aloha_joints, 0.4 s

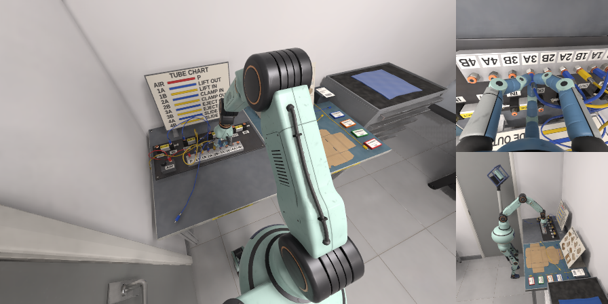R joints 0 40 95 15 36 -72, 554 39 69, 8 15 -98, 49 86 17, 5, tips 0 -9 145, 10 6 145, -9 6 145. Torso joints 315. Base. Head -20 53. Camera 38 184 709, 56 -21 -80, -34 -94 0
[-0.002, 0.693, 1.661, 0.256, 0.637, -1.253, 0.03, 0.000, -0.009, 0.145, 0.010, 0.006, 0.145, -0.009, 0.006, 0.145, 0.315, 0.000, 0.000, 0.000, -0.350, 0.926]

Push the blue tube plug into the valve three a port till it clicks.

[-0.003, 0.694, 1.660, 0.258, 0.636, -1.253, 0.10, 0.000, -0.015, 0.145, 0.015, 0.008, 0.145, -0.013, 0.009, 0.145, 0.315, 0.000, 0.000, 0.000, -0.350, 0.926]
